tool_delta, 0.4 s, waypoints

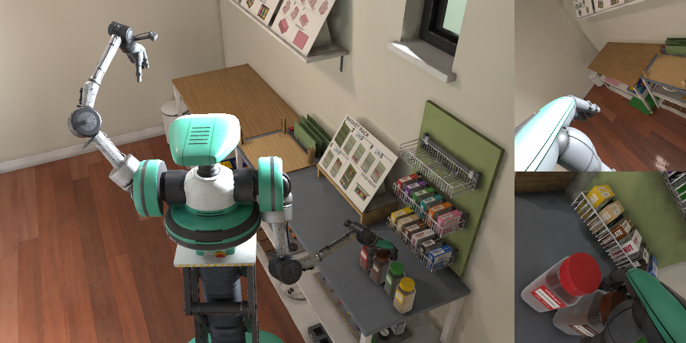R 434 1441 1314, 10 98 -18, 87 0 49, 76, tips 15 2 125, 21 92 125, 4 92 126, -13 93 122, -27 90 109. L -460 750 1648, 0 100 0, -1 0 -100, 96, tips 15 12 123, 21 -106 124, 4 -106 125, -13 -107 122, -28 -104 102. Base. Camera 1543, -2 60 80, 100 4 0

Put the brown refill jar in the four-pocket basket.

R500500500500500500489t500503500i500492500m500492500r500492500l499495501 L500500500 B500500500
